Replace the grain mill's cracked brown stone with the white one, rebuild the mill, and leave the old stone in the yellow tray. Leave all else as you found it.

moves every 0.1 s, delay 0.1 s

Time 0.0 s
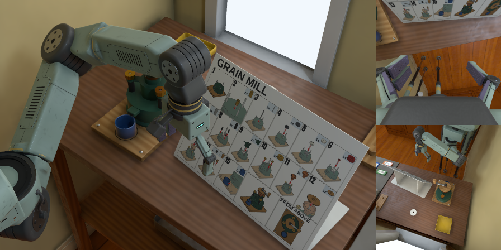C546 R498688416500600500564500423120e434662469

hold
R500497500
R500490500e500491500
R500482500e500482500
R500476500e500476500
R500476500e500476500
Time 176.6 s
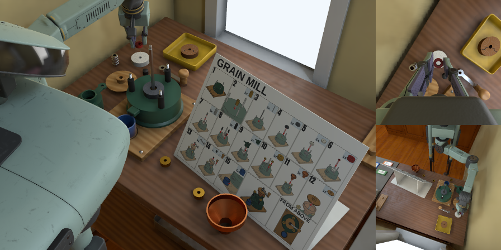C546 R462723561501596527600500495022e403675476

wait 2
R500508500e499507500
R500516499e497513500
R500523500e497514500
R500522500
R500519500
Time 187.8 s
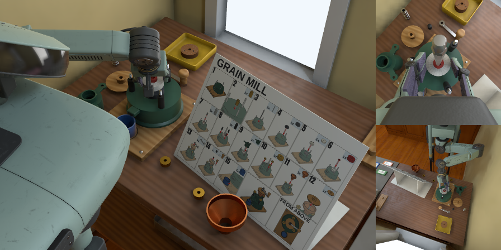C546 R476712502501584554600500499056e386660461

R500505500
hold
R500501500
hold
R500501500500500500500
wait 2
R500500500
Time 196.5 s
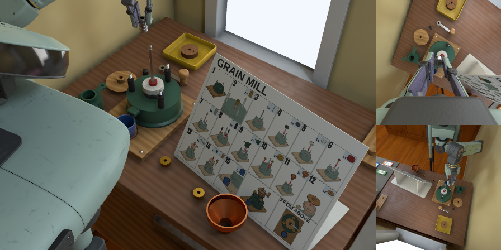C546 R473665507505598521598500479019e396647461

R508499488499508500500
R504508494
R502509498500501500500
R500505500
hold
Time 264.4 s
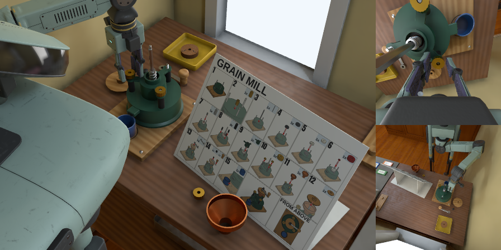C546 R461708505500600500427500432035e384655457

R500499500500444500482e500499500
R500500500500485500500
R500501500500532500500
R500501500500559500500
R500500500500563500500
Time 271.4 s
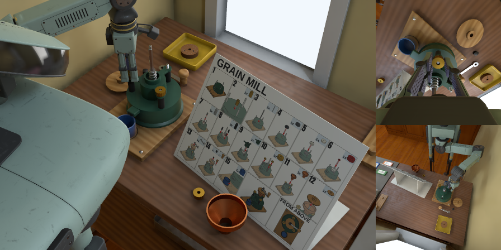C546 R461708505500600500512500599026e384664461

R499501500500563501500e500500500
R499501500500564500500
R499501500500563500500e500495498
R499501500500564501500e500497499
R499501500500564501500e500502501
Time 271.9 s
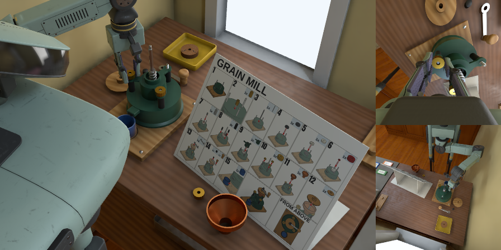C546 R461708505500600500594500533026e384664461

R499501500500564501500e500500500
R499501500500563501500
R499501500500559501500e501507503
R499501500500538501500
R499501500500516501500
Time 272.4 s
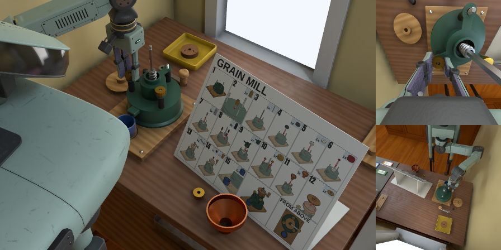C546 R461708505500600500574500432026e383666461

hold
hold
R500501500500475500510
R500501501500450500500
R500501501500437501500
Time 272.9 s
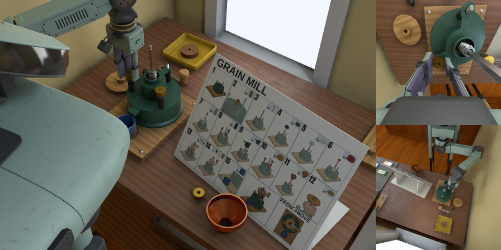C546 R461708505500600500584500445028e383666461

R500499500500437501500
R500499500500437500500
R500499500500437499500e501478491
R500500500501436500500e500488495
R500500500501436500500e500494497
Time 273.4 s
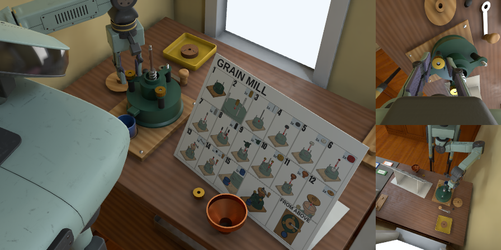C546 R461708505500600500586500551036e384656458

R500500500500437500500e499504501
R499500500500437500500e499500499
R500500500500437500500e500498499
R500500500500436500500e500498499
R501499500500438500500e500500500
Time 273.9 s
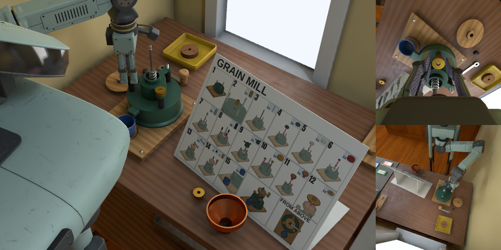C546 R460708505500600500491500600036e384654457

R500500500500437500500e499501500
R500500500501436500500e499501500
R500500500501437500500e499501500
R500500500500437500500e500500500
R500500500500436500500e500500500
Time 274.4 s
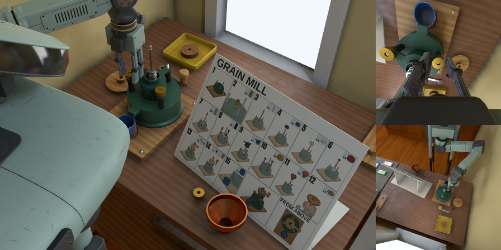C546 R461708505500600500407500536036e384655457

R500500500500436500500e500501500
R500500500500436500500e500501500
R500500500500436500500e500501500
R500500500500437500500e500500500
R500500500500436500500e500496498
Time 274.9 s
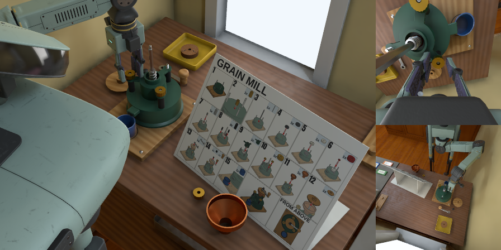C546 R461708505500600500427500431036e384655457

R500500500500445500481e499502501
R500499500500486500500
R500500500500532500500e498520508
R500501500500558500500
R500501500500564500500
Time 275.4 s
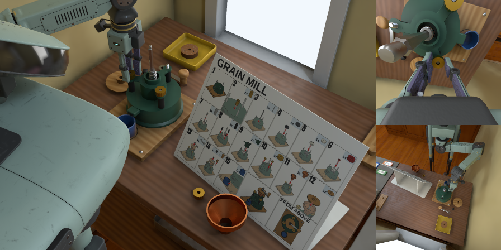C546 R460708505500600500446500416026e384658459

R500501500500564500500e500512504
R500501500500564500500e500503501
R500501500500564500500
R500501500500563500500e500499500
R500501500500565500500
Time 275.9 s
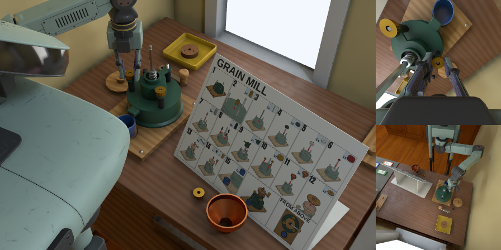C546 R460708505500600500401500512026e384664461

R500501500500564500500e500501500
R500501500500563500500e500498499
R500501499500562500500
R500501499500563500500e500497499
R500501499500564500500
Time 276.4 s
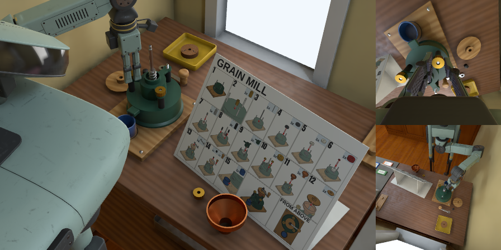C546 R461708505500600500467500594026e384664461

R500501500500564501500e501499500
R499501500500563501500e501498500
R499501500500563500500
R499501500500565500500e499499499
R499501500500563501500e501499500
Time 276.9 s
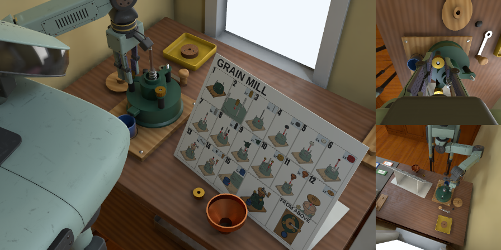C546 R461708505500600500571500570026e384664461

R499501500500564501500e501496499
R499501500500564501500e500500500
R499501500500564501500
R499501500500563501500
R499501500500560501500
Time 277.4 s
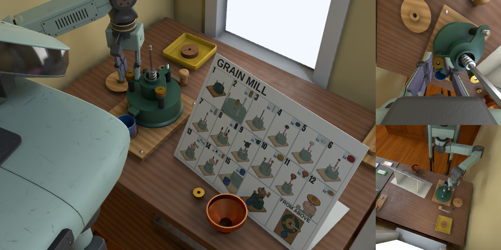C546 R461708505500600500594500466026e383665461

R499501501500538501500
R500501501500517501500
hold
hold
R499500501500475500510e499489496
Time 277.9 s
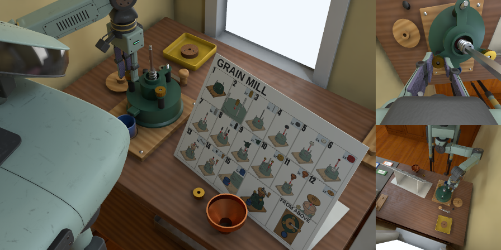C546 R461708505500600500569500428026e384670463

R499500501500450500500
R499500500500436501500
R500500499500436500500
R501499500501436500500
R500499500501436500500
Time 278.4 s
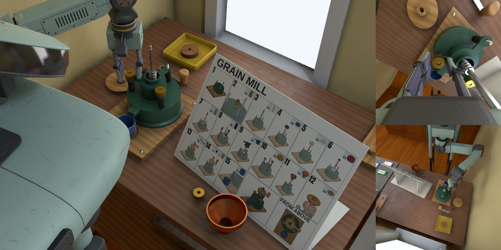C546 R460708505500600500600500508036e384663460

R500499500500435500500
R500500500500436500500
R500499500500436500500e501492497
R500499500500436500500e499499499
R500500500500436499500e499504501
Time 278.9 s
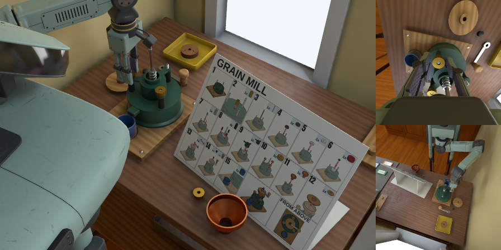C546 R461708505499600500536500593036e385654457

R500500500500444500481
R500500500500487500500
R500500500500531500500
R500500500500558500500
R500501500500563500500
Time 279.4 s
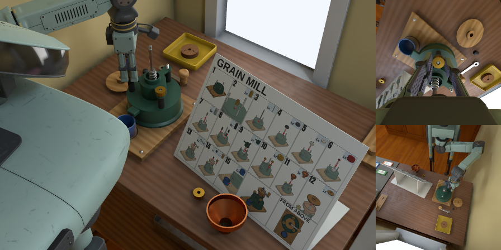C546 R461708505500600500511500599026e384656458

R500501500500565500500
R499501500500566500500e499517506
R499501500500566500500e500503501
R500500500500565500500
R499500500500564501500e500500500
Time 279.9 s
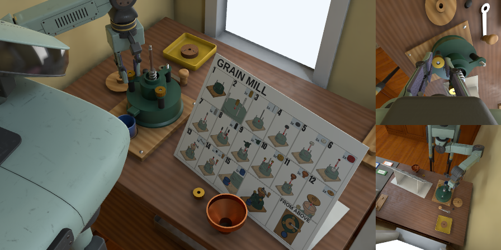C546 R461708505501600500594499534026e383663460

R499500501500566501500e500502501
R499500500500565500500
R499500501500562500500
R499500500500540500500
R500500500500518500500
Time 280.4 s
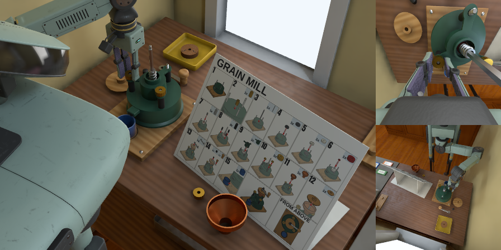C546 R461708505500600500575500434027e384667462

hold
hold
R499501500500501500512
hold
hold
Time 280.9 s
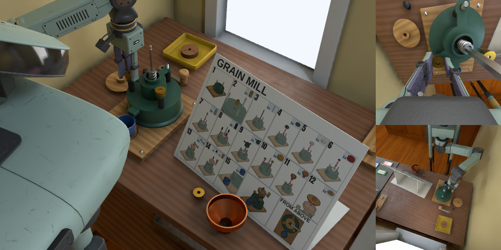C546 R460708505500600500570500428028e384668462

hold
R501498500
R500493500e502492499
R500486500500499500500
R502479497500496500500
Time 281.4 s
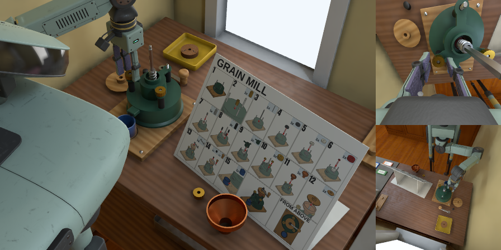C546 R460706505500600500569500428038e384667462

R506476491500490500500
R513484478500477500500
R520495466500464500500
R526504457500455500500
R529508452500450500500e506471491
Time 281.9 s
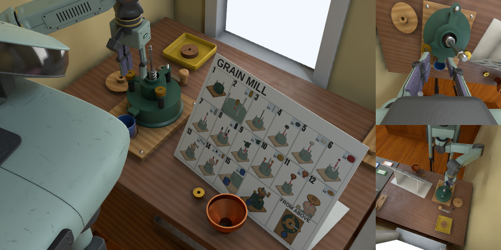C546 R467699495500600500591500459038e385659460

R529509450500448500500e510466490
R529510450499448499500e513465490
R529510451499448499500e515477498
R528509453499450499500e518488505
R528509453500451499500e521496512
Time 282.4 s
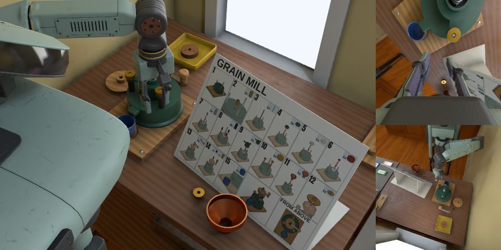C546 R481704470499600501588500547038e391644456

R527508455500453499500e524499516
R527509453500452499500e529501519
R527509455499452499500e533500518
R527510455499452499500e538503520
R526511456499453499500e544512525
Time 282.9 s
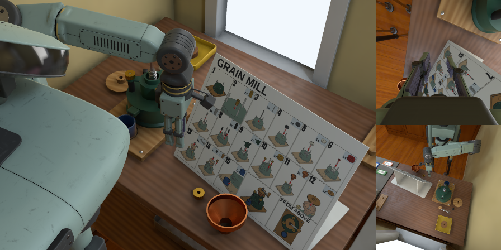C546 R495708447500600501525499597038e405642464

R525517457500455499500e548515525
R521529466500463500500e546522524
R515536475499473500500e539530522
R509532486499485499500e526537520
R503521495500494499500e512531514
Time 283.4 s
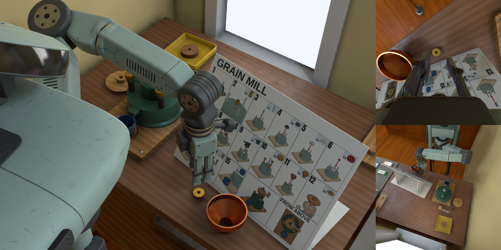C546 R505721429499600500462500593038e428650476

R500511499e504520508
R500504500e501505502
Re499500500
hold
hold
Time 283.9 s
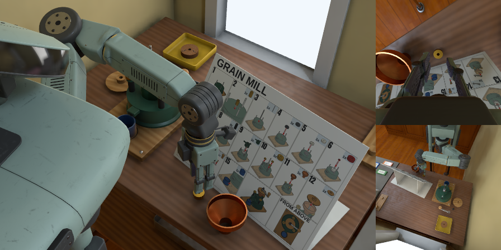C546 R506725429500600500460500592038e431659479

R500500500
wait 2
R500508500
R500517500
R500526500
R500528500
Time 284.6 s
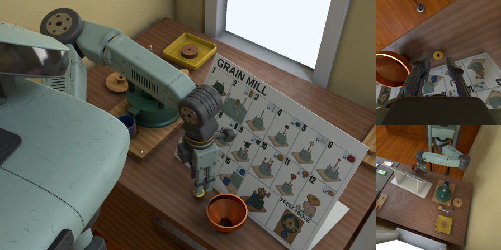C546 R506729429500600500460500592038e432660480

R500524500
R500517500
R500509499
hold
hold
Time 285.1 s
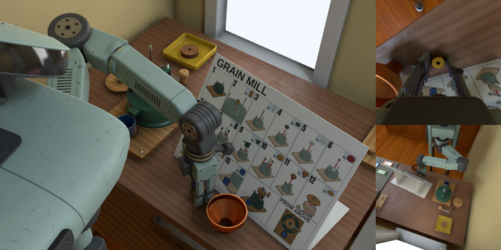C546 R506739429500600500460500592038e434664481

R500500500499500500479
hold
R500500501500500500500
hold
hold
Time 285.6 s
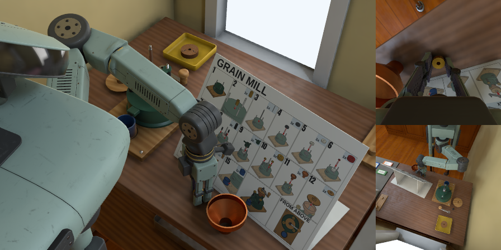C546 R506739429500600500460500592027e433664481

hold
hold
hold
hold
hold
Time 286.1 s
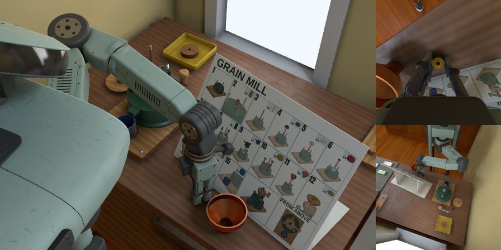C546 R506739429500600500460500592026e433664481

R500493500
R500485500
R500474501500499500500
R499465504500496500500
R498457511500489500500
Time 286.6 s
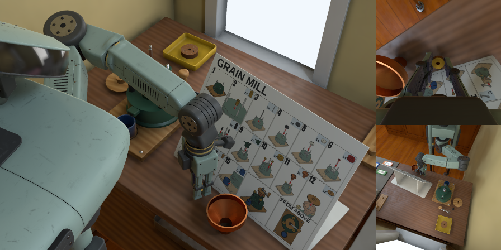C546 R506732429500600500459500591026e432661480

R495452520500482500500e476482490
R493456531500471500500e473496494
R491465540500462501500e471501495
R489474549499454501500e467495490
R488482553500451501500e467486485
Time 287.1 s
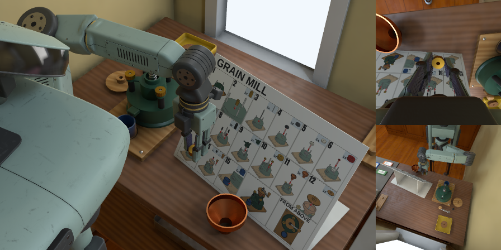C546 R502711443500600500423500563026e420656477

R487486555501449500500e472494488
R487489555501449500500e478502492
R487490556500448500500e483497491
R487490557500448501500e487488489
R487489555501449501500e492497495
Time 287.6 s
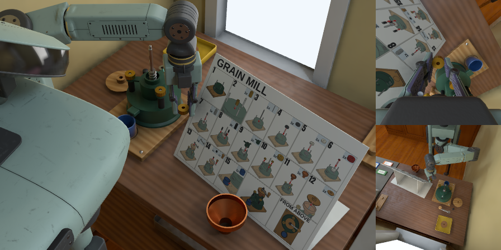C546 R496704471500600499402500479026e407654471

R487489556501448501500e496500498
R487490556501448500500e499495497
R488489555501449500500e503486495
R488489554502449500500e506485496
R488491552501451501500e510487498
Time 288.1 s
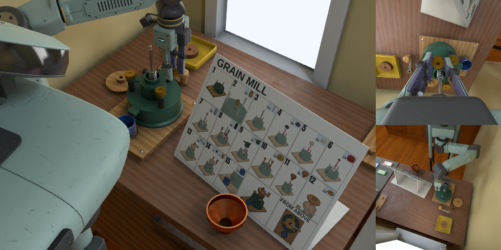C546 R489698499500600499457499410026e405651469

R491501541501461501500
R494511529501473500500
R497518516501486500500
R499517506501495500500
R500511500
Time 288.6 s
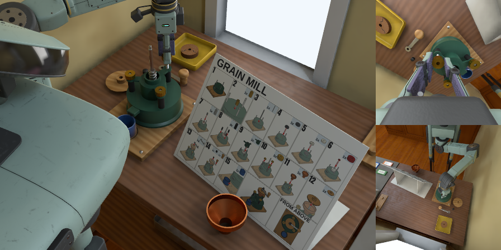C546 R486702515500600499507499400026e408648469

hold
R500500500
hold
hold
R501501500
R501502501
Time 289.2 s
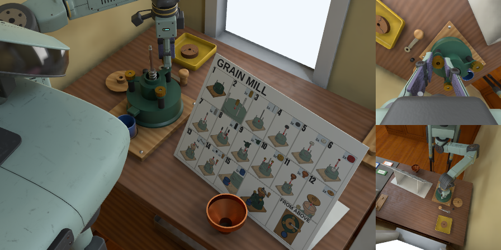C546 R486704515500600500507500400026e408649469

R501504501
R500505500
R500506499
R500507500
R500506500
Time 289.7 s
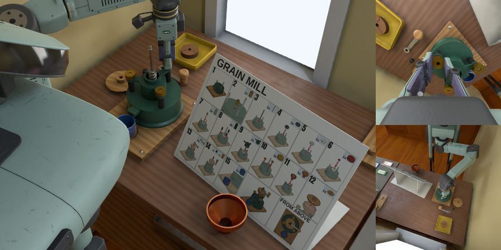C546 R486706515500600500507500400026e408650470

R500504500
hold
hold
R501502500500524500500
R501502500500548500500
R501502500500561499500
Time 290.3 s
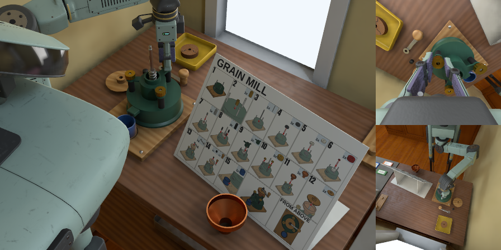C546 R486707515500600500497500400026e407651470

R501502501500562499500
R501502501500562500500e499520507
R501502501500562500500
R501502501499562500500
R501502501500562500500
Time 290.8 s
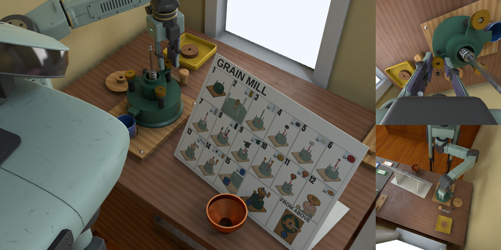C546 R486707515500600500411500455026e407660473

R502502500500563500500
R502502500500563500500
R502502500500563500500e501500501
R502502500500561500500
R502502500500563500500
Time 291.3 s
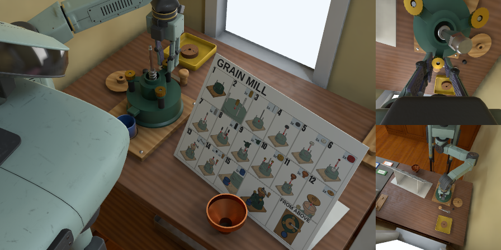C546 R485707515500600500418500557026e407664475

R502502500499562500500e501500500
R502502500499562500500e501496499
R502502500500562500500
R502502499500562500500e500500500
R502502499499562500500e500498499
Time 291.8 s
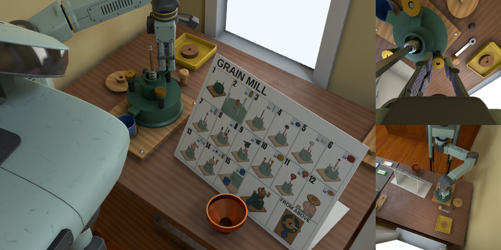C546 R485707515500600500512500599026e407664475

R501502499499562500500
R501502499499563500500e501505502
R501502499499562500500e499498499
R501502499500562500500
R501502499500563500500
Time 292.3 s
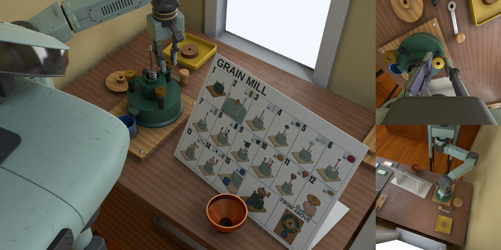C546 R486707515500600500593500536026e407664475

R501502499499563500500e500500500
R501502499499562500500e500496499
R501502500500558500500
R501502500500538500500
R501502500500516500500
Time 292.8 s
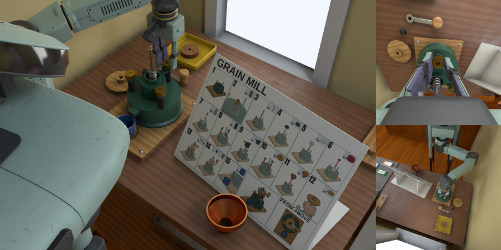C546 R486707515500600500577500436026e407664475

hold
hold
R500500500
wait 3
R500501500500476500510
R500502500500451500500
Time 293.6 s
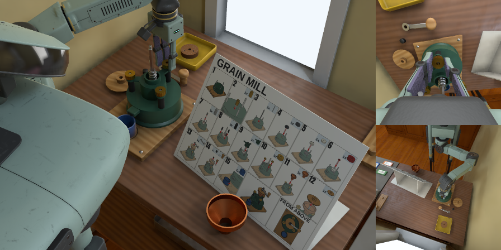C546 R486707515500600500567500426026e407665475

R500502500500436500500
R500500500500437500500
R500500500500436500500
R500500501500437500500
R500500500500435500500
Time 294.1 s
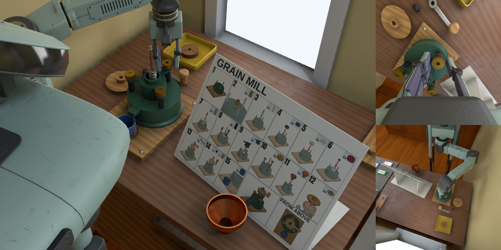C546 R486708515500600500599500515036e407660473

R500500500500435500500
R499500500500437500500e500492497
R500500500500436500500e499496498
R500500500500436500500e499500499
R500500500500436500500e499501500
